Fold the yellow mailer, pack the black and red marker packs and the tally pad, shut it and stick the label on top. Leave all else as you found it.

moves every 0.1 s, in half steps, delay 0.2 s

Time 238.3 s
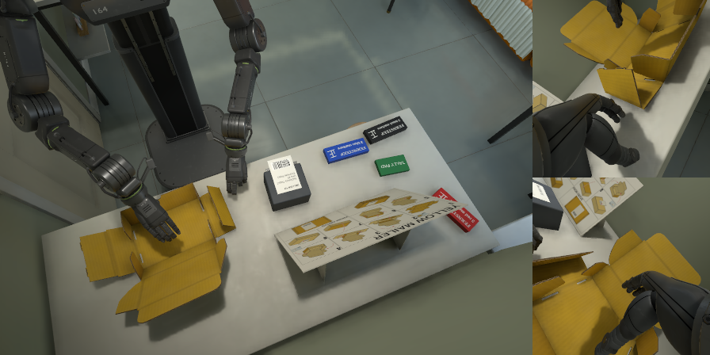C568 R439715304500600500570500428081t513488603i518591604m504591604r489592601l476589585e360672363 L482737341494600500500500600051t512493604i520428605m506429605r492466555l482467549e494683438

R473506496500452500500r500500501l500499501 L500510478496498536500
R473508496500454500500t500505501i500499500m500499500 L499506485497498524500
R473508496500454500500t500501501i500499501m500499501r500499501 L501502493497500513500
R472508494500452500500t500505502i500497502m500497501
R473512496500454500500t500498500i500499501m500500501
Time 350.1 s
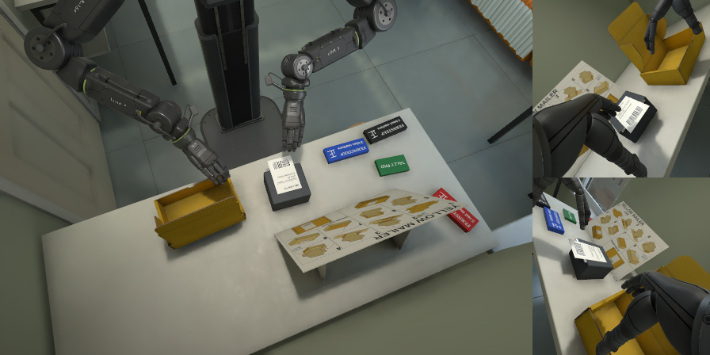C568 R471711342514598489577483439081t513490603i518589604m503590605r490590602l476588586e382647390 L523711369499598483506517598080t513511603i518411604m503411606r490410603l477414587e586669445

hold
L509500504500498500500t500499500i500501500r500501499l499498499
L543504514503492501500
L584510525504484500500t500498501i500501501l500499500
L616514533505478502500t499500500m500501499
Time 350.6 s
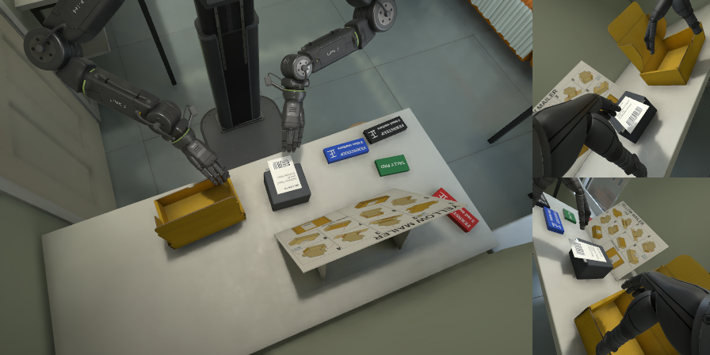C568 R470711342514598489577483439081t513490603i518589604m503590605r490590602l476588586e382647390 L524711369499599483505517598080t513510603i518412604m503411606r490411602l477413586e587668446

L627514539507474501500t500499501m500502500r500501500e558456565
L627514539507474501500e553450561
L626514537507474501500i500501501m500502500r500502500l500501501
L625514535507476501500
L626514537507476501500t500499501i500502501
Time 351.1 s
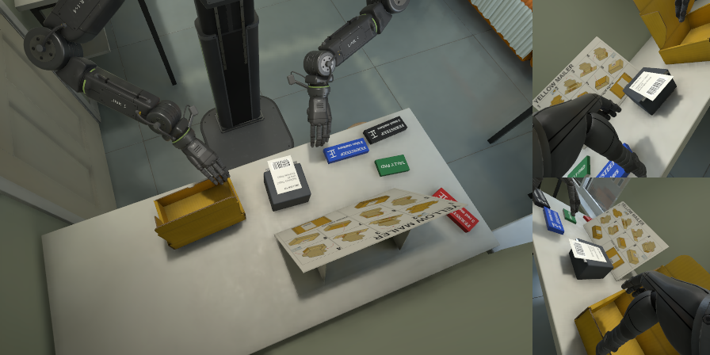C568 R470711342514598489577483439081t513490603i518589604m503590605r490590602l476588586e382647390 L546714375500599487490513599080t513509604i518412605m503412606r490412602l477413586e596661457

L626514537507474501500t500495501i500502501
L626514537507474501500t500498501i500501500m500501500r500501500l500501500
L625514535507474501500t500496501
L625514535506476499500t500501500i500498499m500501500r500501500
L626514537504480500500t500498500i500497499m500501500e522450529
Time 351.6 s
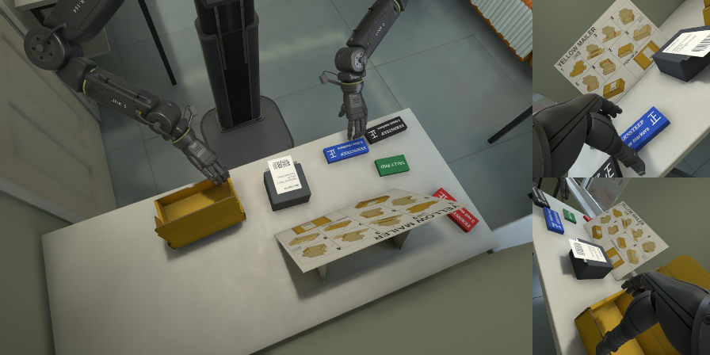C568 R471711342514598489577483439081t513490603i518589604m503590605r490590602l476588586e382647390 L576718383501600493470507595077t513505605i517418606m503414605r490414602l477416588e605649471

L626512537504486500500t500490502i500501500m500504500
L626512537502492499500t500501500i500496499m500501500
L619512536t500504499i500496499m500499500
L582508526
L541502515
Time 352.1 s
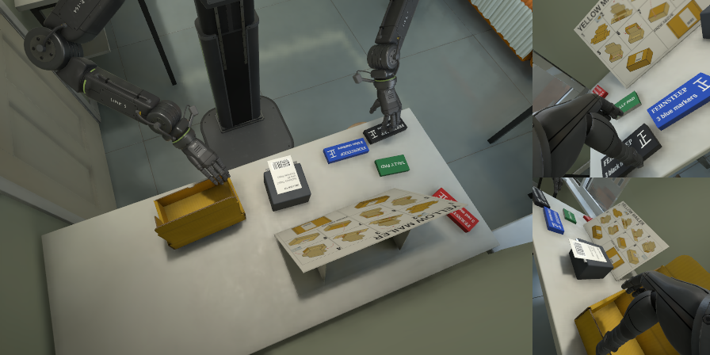C568 R471711342514598489577483439081t513490603i518589604m503590605r490590602l476588586e382647390 L601721390501600497459503591068t513500606i517420607m503417605r490414602l477418589e609640477

hold
Lt500501500
hold
hold
hold
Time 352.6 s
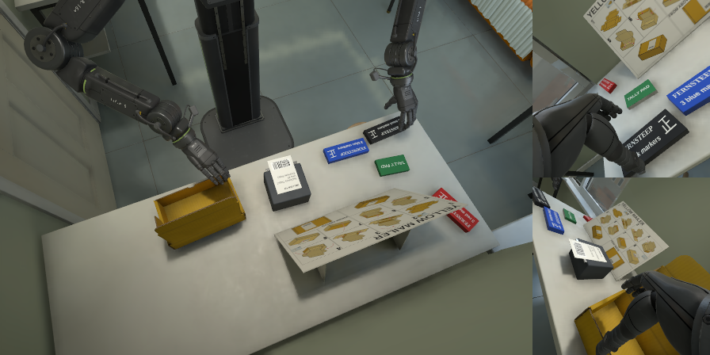C568 R471711342514598489577483439081t513490603i518589604m503590605r490590602l476588586e382647390 L612722393501600496459504591077t513506605i517416606m503415605r490414602l477418589e609637479

L497500499
hold
hold
hold
L494530501
L491562500
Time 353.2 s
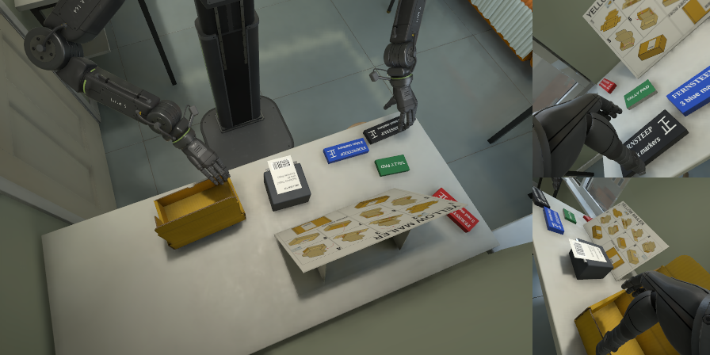C568 R471711342514598489577483439081t513490603i518589604m503590605r490590602l476588586e382647390 L612722393502600497459504591078t513506605i517416606m503415605r490414602l477417588e609638478

L490582498
L492580497
L493566499
L494550501
L497530504
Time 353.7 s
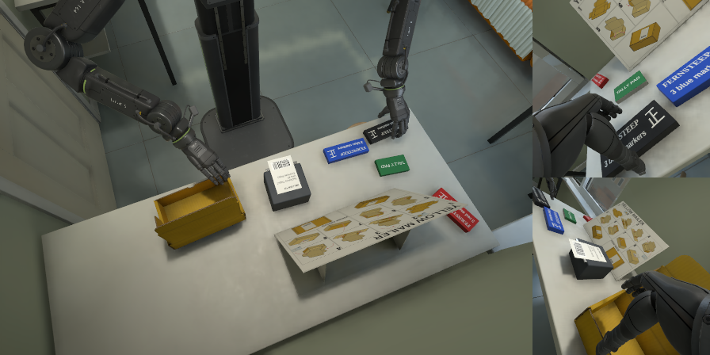C568 R471711342514598489577483439081t513490603i518589604m503590605r490590602l476588586e382647390 L610737392501600496459504591078t513506605i517416606m503415605r490414602l477417588e606648474

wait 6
L501498502
hold
hold
L500498500t500496500i500502500m500505500r500506500l500505502
hold
Lt500496500i500502499m500505500r500506500l500505502
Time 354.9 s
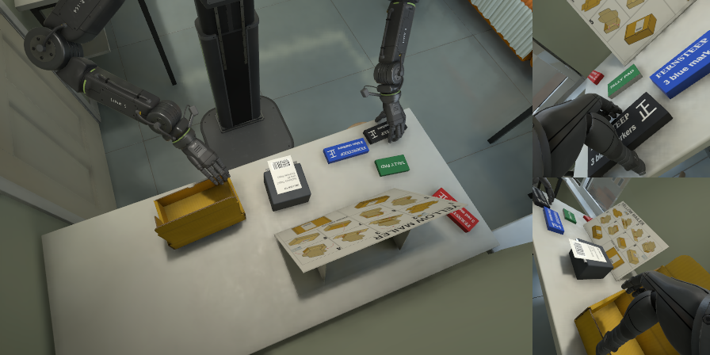C568 R471711342514598489577483439081t513490603i518589604m503590605r490590602l476588586e382647390 L610741392501600496459504591077t513506605i517416606m503415605r490415602l477417588e604651474

Lt500496500i500502499m500505500r500506500l499505501
Lt500496500i500503500m500505500r500506500l499505500
Lt500496500i500505500m500505500r500506500
Lt500497500i500505500m500505500r500506500l500501499
Lt500497500i500504500m500505500r500506500l500503500
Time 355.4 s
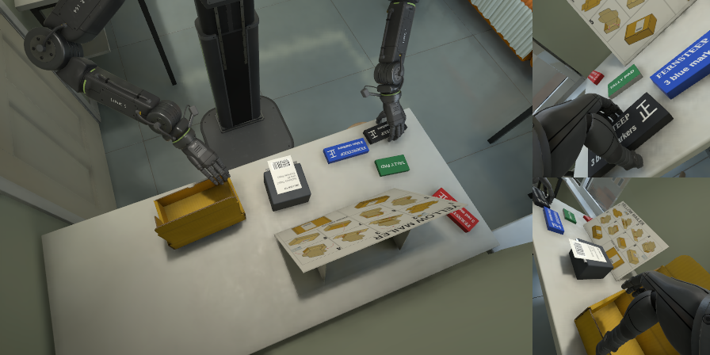C568 R471711342514598489577483439081t513490603i518589604m503590605r490590602l476588586e382647390 L611741392501600496459504591063t513499605i517421605m503424605r490425602l477429593e604651474

Lt500497500i500505500m500505500r500505500l500505500
Lt500497500i500505500m500505500r500505500l500505500
Lt500497500i500504500m500505500r500505500l500504500
Lt499501500i500505500m500505500r500500501l500505500
Li500505500m500505500r500499500l500505500
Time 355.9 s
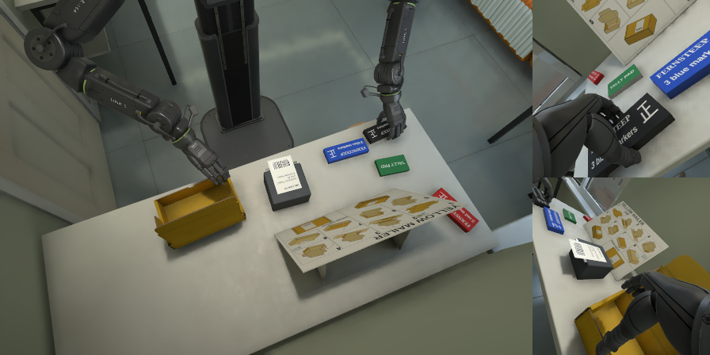C568 R471711342514598489577483439081t513490603i518589604m503590605r490590602l476588586e382647390 L610741392501600496459504591053t513495605i517428605m503431605r490433602l477434592e604651474

Li500505500m500499500l500499500
Lt499501500i500505500m500498500l500498500
Li500505500
Lt500496500i500502500m500503500
Lt501487500i500503499m500505499r500501500
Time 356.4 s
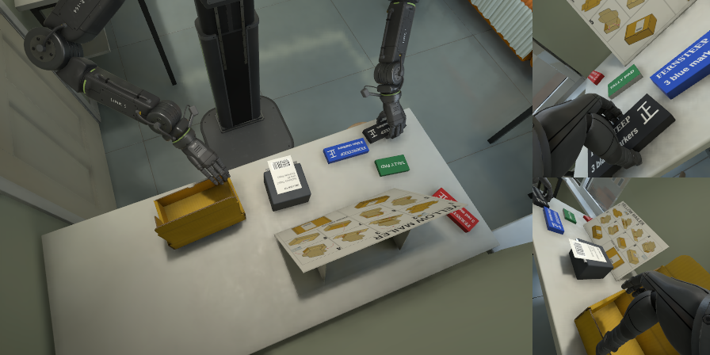C568 R471711342514598489577483439081t513490603i518589604m503590605r490590602l476588586e382647390 L610741392502600496459504591051t512498605i517435606m503433606r490433602l477436592e604651474

Lt501480499i500507499m500506499r500502500l500501500
Lt501481499i500509499
Lt501481498i500511498m500507498r500502500
Li500512498m500508498r500502500
hold
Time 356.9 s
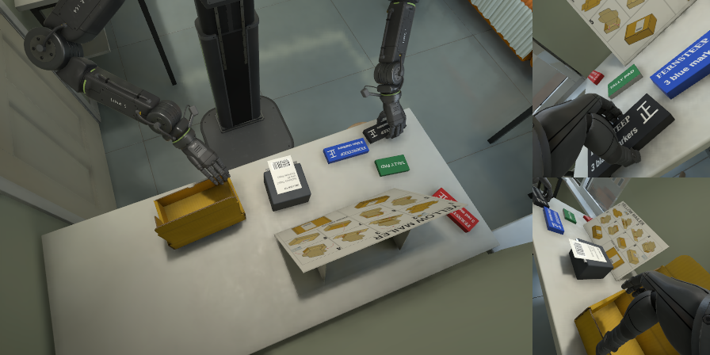C568 R471711342514598489577483439081t513490603i518589604m503590605r490590602l476588586e382647390 L611741392501600496459504591046t513494605i517436605m503436605r490435602l476436592e604651474

Lr500502500
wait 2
L499486503
L499472503
L498444501
L498422501
L498402501
L499392503
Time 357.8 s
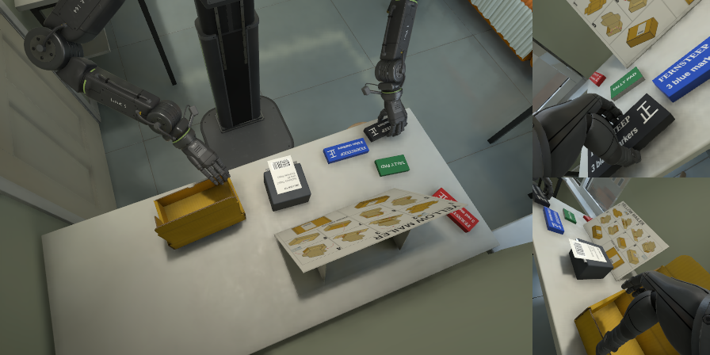C568 R471711342514598489577483439081t513490603i518589604m503590605r490590602l476588586e382647390 L611735392502600496459504591046t513495605i517436605m503436605r490436602l476437592e607645476

L498388501
L499392503
L499424503
hold
L498490501
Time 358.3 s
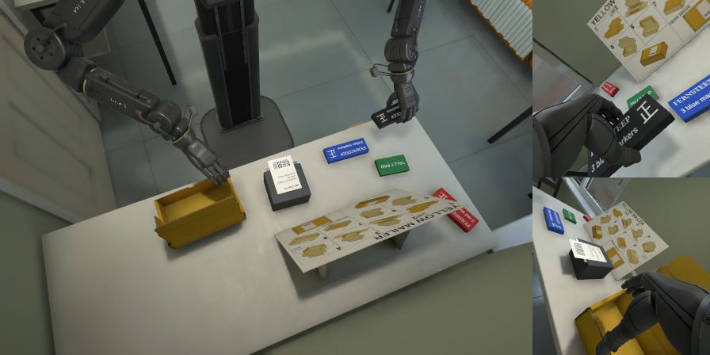C568 R471711342514598489577483439081t513490603i518589604m503590605r490590602l476588586e382647390 L611714392502600496459504591046t513495605i517436605m503436605r490436602l476437592e610634480

hold
hold
R516466519499500489500t500502501i500497501m500497500r500497500l500498501 L464480523496508509500
R533434535499498476500t500506501i500493502m500498500r500494500l500496502 L430462544492516515500
R558416540499496467500t500501500i500495501m500498500r500499500l500499500 L406448563488520520500
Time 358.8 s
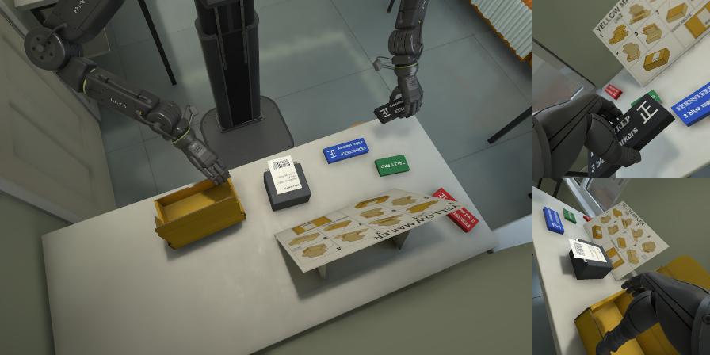C568 R471711342514598489577483439081t513490603i518589604m503590605r490590602l476588586e382647390 L611709392502600497459504591046t513495605i517436605m503436605r490436602l476437592e611631481

R576420535500496464500t500505501i500495500m500495500r500496500l500499501 L398446565488522520500t499481498m501506499r500502500l500501500
R590426526501496466500r500496500 L400448555488522522500
R594428522501498466500i500496500m500495500l501495503 L404448535488522524500
R594428522500498464500t500501500m500495500r500496500l501497501 L415448491488522524500
R593428525500498464500t500503500i500495500m500495500r500496500l500497502 L423446449488522524500
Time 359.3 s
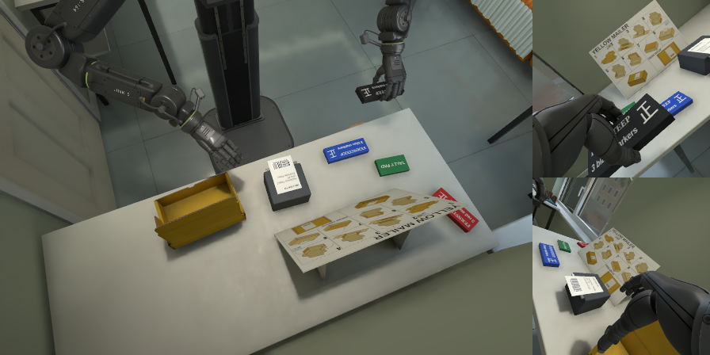C568 R486694349536593490572465441074t513495605i518581605m503583605r490583603l476585588e384651390 L590699404487598489472507596046t513495604i517436605m503436605r490436602l476437592e610616491

R591430526498496465500t500501499m500495500r500496500 L430444419487522522500
R593430525498496465500t500503499i500495500m500495500r500496500l500495502 L431442407487522522500
R592430523498496465500t500503499m500495500r500496500l500494502 L432442406487522522500e508560445
R593428525501498466500t500505500i500497500m500496500r500496500l500495502 L432442406487522522500e506558432
R593428525499498471500t500506500r500496500 L432442406488518517500e502556420
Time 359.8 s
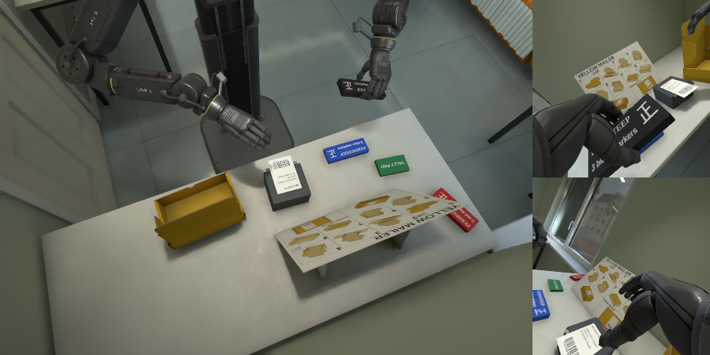C568 R506680353557582490564449442064t513499605i518575605m503576605r490578602l476579590e393662390 L575688393470594484485512598046t513495604i517436605m504436605r490436602l476437592e611622487

R593428525500498478500t500508501i500496500m500498500 L430442406491512513500e498558411
R593428525t500515500i500492500m500496500 L430442406495506507500
R589432525t500501500i500501500m500499500 L432446411
R563450518i500503500m500501500 L451460439t501481499l501501500
L474478471
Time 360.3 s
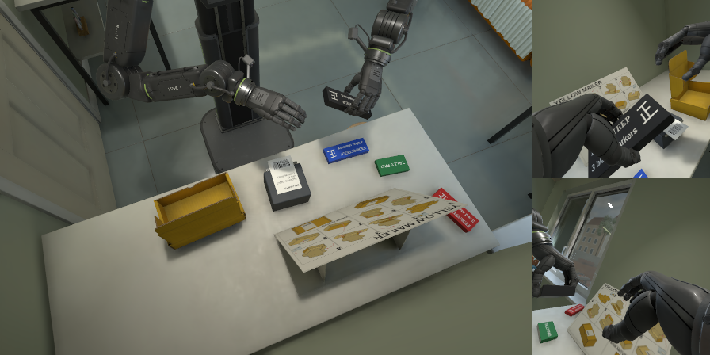C568 R527664358572569491553437443047t513510605i518569605m504571605r490572602l476575592e413673388 L560676372456588482495517598046t513495604i517436605m504436605r490436602l476437592e611634470

hold
hold
Rt500499500
R498498501
hold
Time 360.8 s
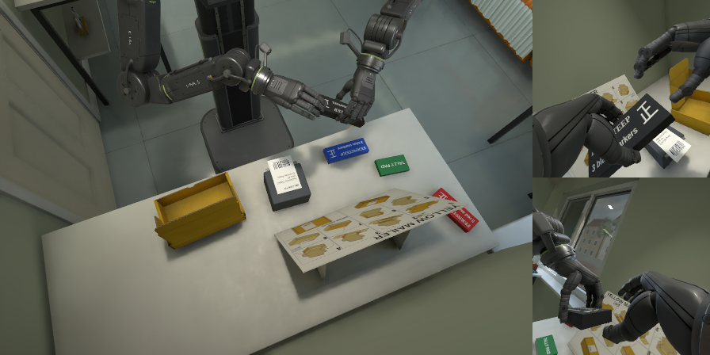C568 R535658360572569491553437443052t513507605i518572605m504572605r490572602l476575592e424675386 L554671364456588482495518598046t513495605i518436605m504436605r490436602l477438592e609639461

L500500500
L498500501
hold
hold
Lt501480498l499500500
hold
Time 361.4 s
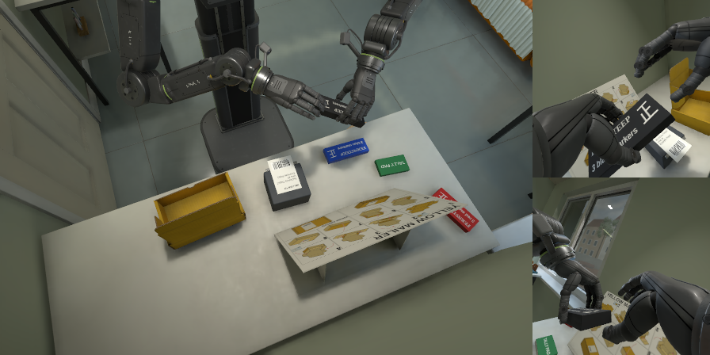C568 R535658360572569491553437443052t513507605i518572605m504572605r490572602l476574592e424675385 L554671364456588482495518598046t513495605i518436605m504436605r490436602l477438592e609639460

hold
Re505508509
Re523528536 Lr500502499l501501500
Re541546564
Re556554584
Re567552592
Re571544592
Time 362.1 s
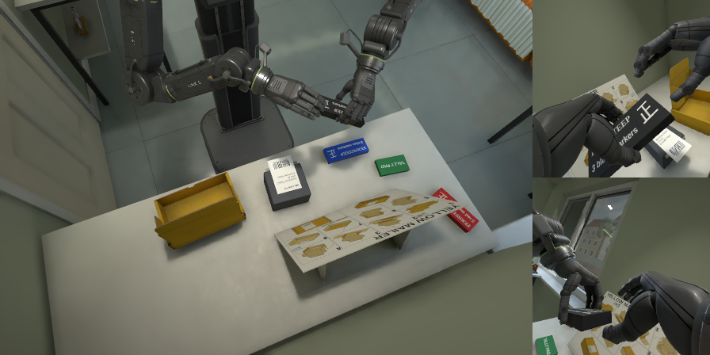C568 R535658360572569491553437443052t513507605i518572605m504572605r490572602l476574592e429681394 L554671364456588482495518598046t513495605i518436605m504436605r490436602l477438592e609639460

Re554528567
hold
hold
R496500500
hold
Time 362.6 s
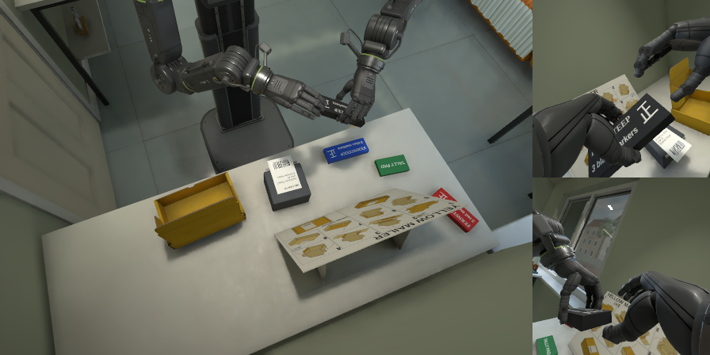C568 R536658360572569491553437443052t513507605i518572605m504572605r490572602l476574592e439687407 L554671364456588482495518598046t513495605i518436605m504436605r490436602l477438592e609639460

hold
B500499500
B500493500
B500484500
B500473500
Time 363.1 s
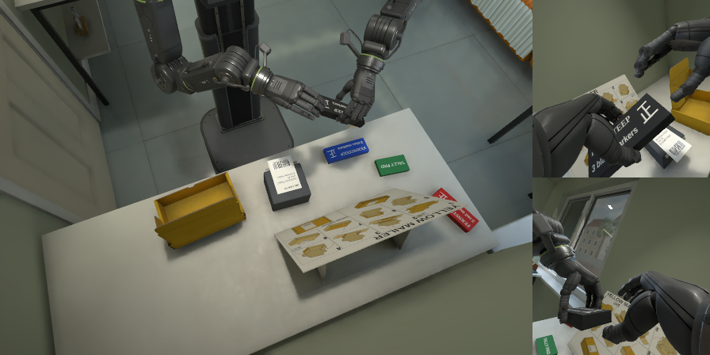C568 R535658360572569491553437443052t513507605i518572605m504572605r490572602l476574592e439687407 L554671364456588482495518598046t513495605i518436605m504436605r490436602l477438592e609639460

B500464500
B500455500
B500448500
B500441500
B500436500
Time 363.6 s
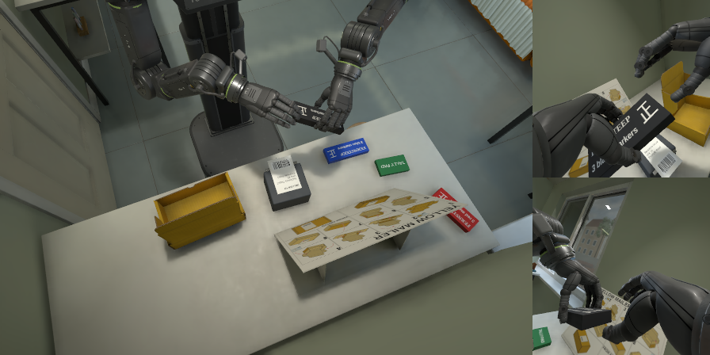C568 R516658352572569491553437443052t513507605i518572605m504572605r490572602l476574592e419687399 L535671356456588482495518598046t513495605i518436605m504436605r490436602l477438592e590639452

Lt500480498r501502500l499500500 B500433500
B500430500
B500429500
B500429500
B500431500
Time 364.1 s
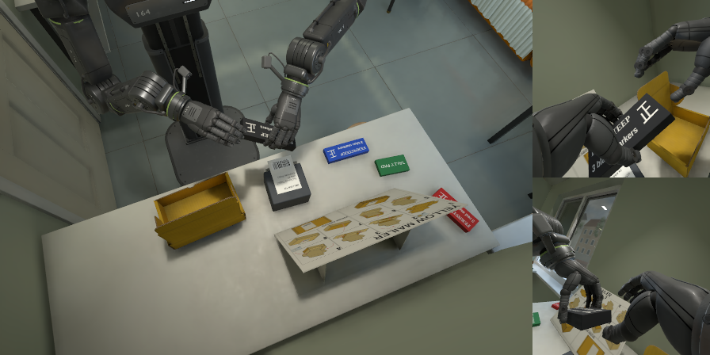C568 R483658339572569491553437443052t513507605i518572605m504572605r490572602l476574592e386687386 L502671343456588482495518598046t513495605i518436605m504436605r490436602l476438592e557639440

B500434500
Ll500501500 B500438500
B500444500
B500451500
L502500504 B500459500
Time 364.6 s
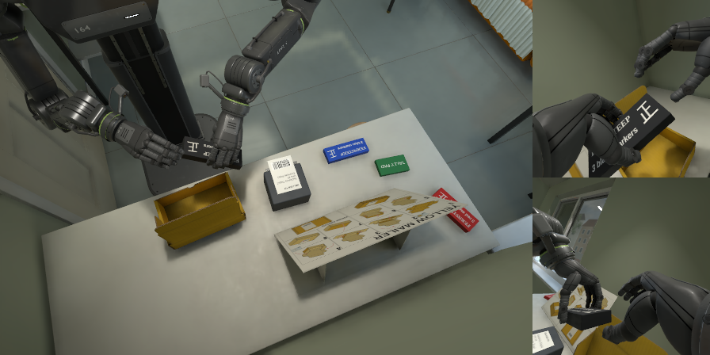C568 R454658328572569491553437443052t513507605i518572605m504572605r490572602l476574592e360687376 L473671332456588482495518598046t513495605i518436605m504436605r490436602l476438592e531639430

B500468500
B500478500
B500488500
hold
Lr500502500l501501500
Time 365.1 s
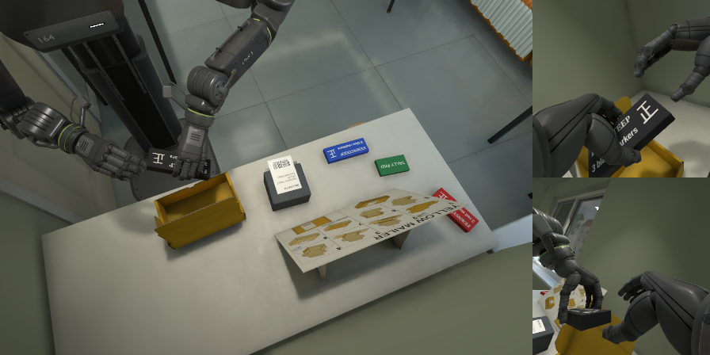C568 R437658321572569491553437443052t513507605i518572605m504572605r490572602l476574592e342687369 L456671325456588482495518598046t513495605i518436605m504436605r490436602l476438592e512639423

hold
hold
hold
hold
hold
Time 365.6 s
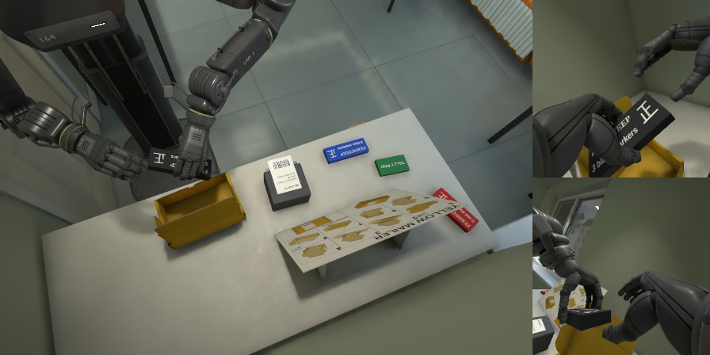C568 R438658322572569491553437443052t513507605i518572605m504572605r490572602l476574592e341687368 L457671325456588482495518598046t513495605i518436605m504436605r490436602l477438592e511639422

hold
L495530491505496488500
L491564482511490477500
L485588474515486468500
L486594471515486463500
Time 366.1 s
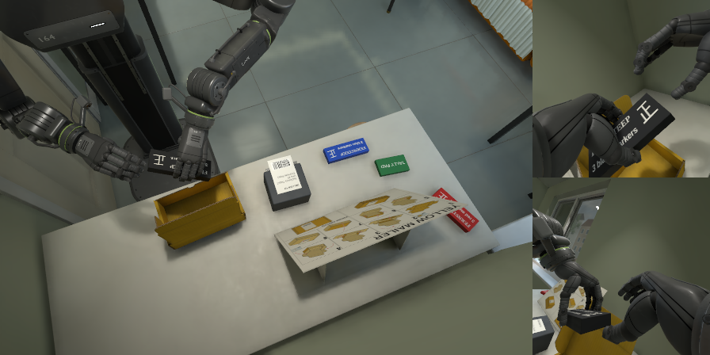C568 R438658322572569491553437443052t513507605i518572605m504572605r490572602l476574592e341687368 L456676324461591483494515599046t513495605i518436605m504436605r490436602l477438592e510642419

L486594471515486463500
L487596475515486463500
L493596481515484463500
L501598488515486463500e456542453
L509602495511490472500e463536472
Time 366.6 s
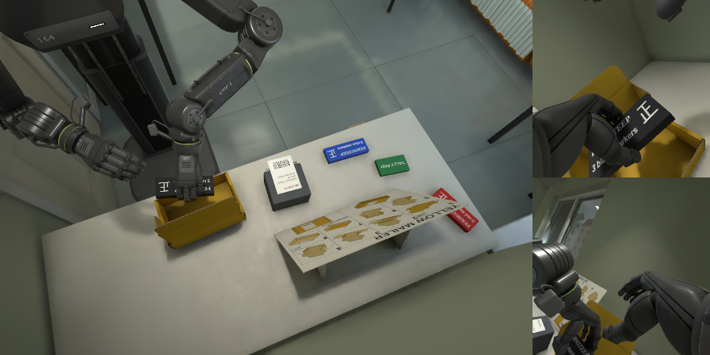C568 R437658321572569491553437443052t513507605i518572605m504572605r490572602l476574592e341687368 L455695319485598491487507599046t513495605i518436605m504436605r490436602l477438592e503651409

L513600500507494483500e472532489
L510572502e482522500
L506536504
hold
hold
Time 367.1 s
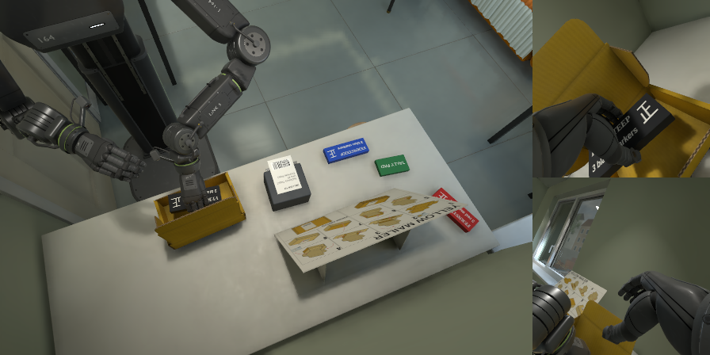C568 R437658321572569491553437443052t513507605i518572605m504572605r490572602l476574592e341687368 L458716318501600497482503598046t513495605i518436605m504436605r490436602l477438592e495660404

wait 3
L496496502
hold
hold
L498496501
hold
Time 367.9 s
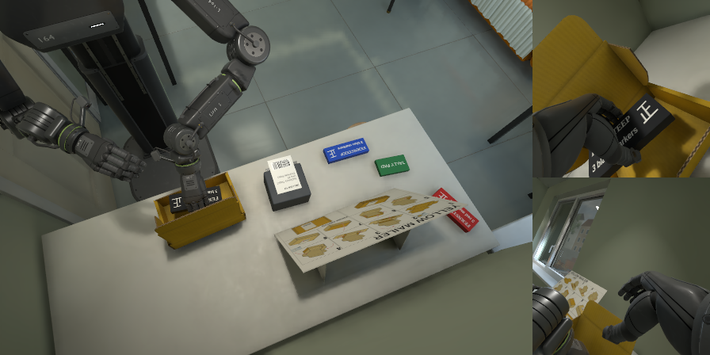C568 R437658321572569491553437443052t513507605i518572605m504572605r490572602l476574592e341687368 L457716318501600497482503598046t513495605i518436605m504436605r490436602l477438592e495660404

hold
hold
L498528501
L498558501
L496582502
L498586501
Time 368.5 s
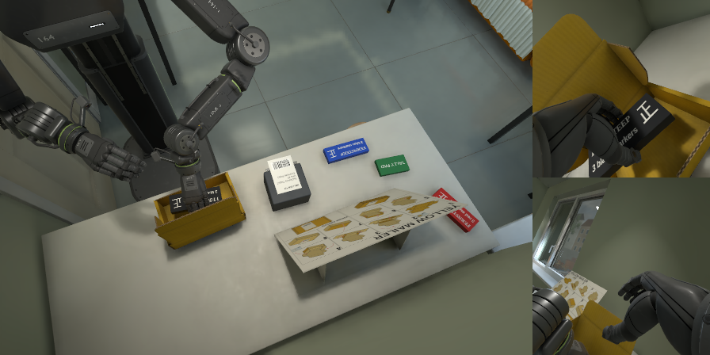C568 R437658322572569491553437443052t513507605i518572605m504572605r490572602l476574592e341687368 L457719318501600497482503598046t513495605i518436605m504436605r490436602l477438592e494661404

L496580502
L497570504
L499556503
L499542503
L498524501e493504495
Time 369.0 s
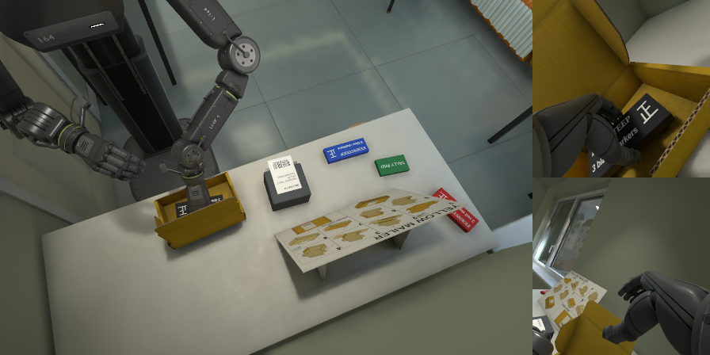C568 R437658321572569491553437443052t513507605i518572605m504572605r490572602l476574592e341687368 L457737318501600497482503598046t513495605i518436605m504436605r490436602l477438592e488668404

hold
L498500501
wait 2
Lt500490499i500506499m500503499r500501500
Lt500501500i500501500m500501500r500501500
Li500499500m500499500r500499500l500499500
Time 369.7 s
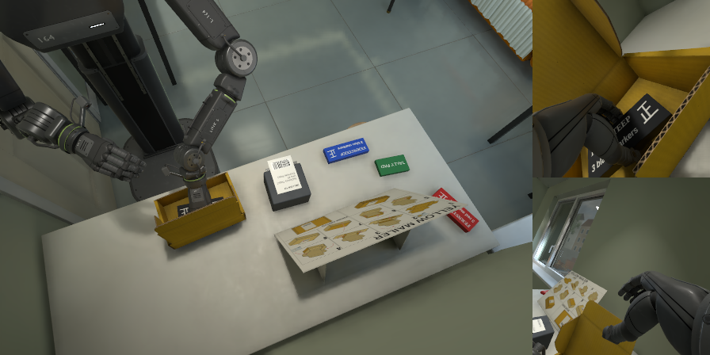C568 R437658321572569491553437443052t513507605i518572605m504572605r490572602l476574592e341687368 L457740318501600497482503598046t513495605i518436605m504436605r490436602l477438592e487668404

Lt500501500i500498500m500498500r500498500l500498500
Li500497500m500497500r500497500l500497500
Lt500501500i500497500m500497500r500496500l500496500
Lt500507500i500488500m500488500r500487500l500488500
Lt499506500l500487499
Lt499502500
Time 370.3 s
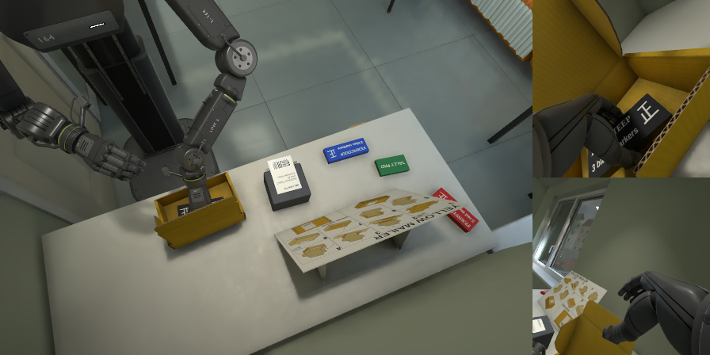C568 R437658321572569491553437443052t513507605i518572605m504572605r490572602l476574592e341687368 L457740318501600497482503598054t513499604i518432606m504432606r490432602l477434592e487668404

Lt500497500r499498500l500495498
L498488501t500496500
L498468501
L500440500
L500412500
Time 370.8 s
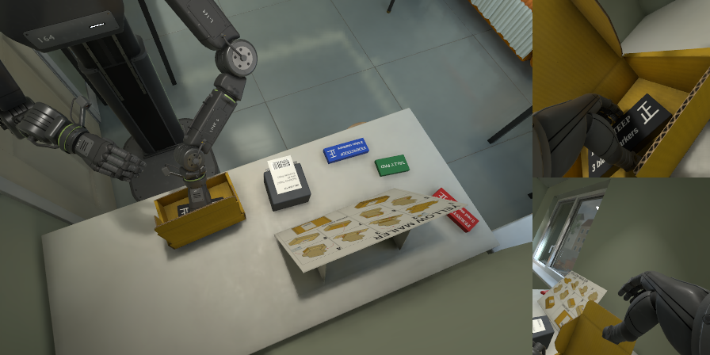C568 R437658321572569491553437443052t513507605i518572605m504572605r490572602l476574592e341687368 L457739318501600497482503598066t513501604i518422605m504422606r490422602l477422591e487668404

L498398505
L493394513e536462504
L485406532e534468514
L472426559e530476528
L470452565e523488531
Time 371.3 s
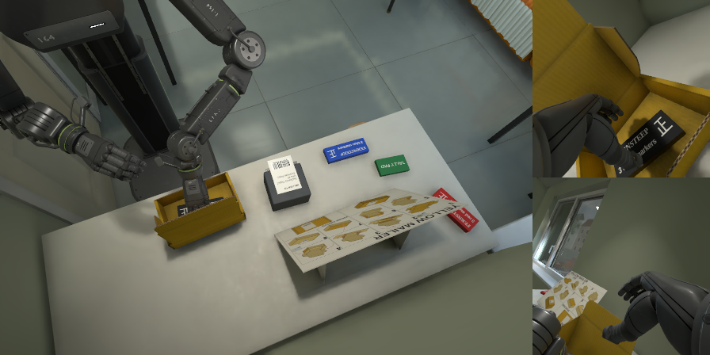C568 R437658321572569491553437443052t513507605i518572605m504572605r490572602l476574592e341687368 L457722318501600496482504598065t513499604i518422605m504422606r489422602l477423591e493662405

L479474547
hold
hold
hold
L496500502
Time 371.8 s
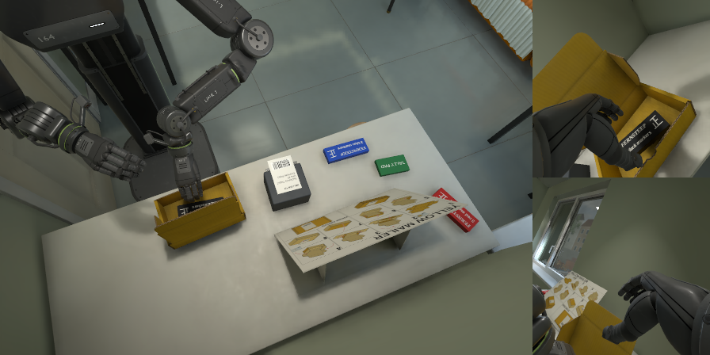C568 R437658322572569491553437443052t513507605i518572605m504572605r490572602l476574592e341687368 L453711328501600496482504598065t513499604i518422605m504422606r489422602l477423591e498659410

L494476510498506501500t500499500i500501500m500501500l499499500
L487434522495518503500
L482394531490530503500t500497500r500501500
L479374538488536504500t500492500i500503500m500502499
L477370539489536505500t500498500i500501500m500501500r500502500l500501500
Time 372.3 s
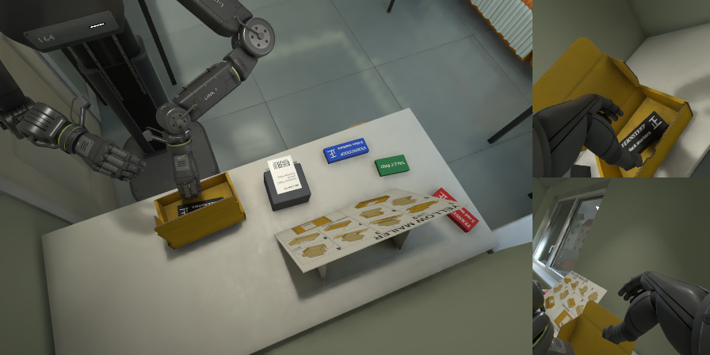C568 R437658321572569491553437443052t513507605i518572605m504572605r490572602l476574592e341687368 L452708329500600496486504599063t513499604i518423605m504423606r489422602l477422591e499658411

L477370539489536505500t499501500i500501500m500501500e543428523
L506398530489538505500t499502500i500501500m500501500r500502500
L556446519489538505500
L604490506489538505500t500498500r500502500l500501501
L631510501489536505500t500493500i500503500m500502500
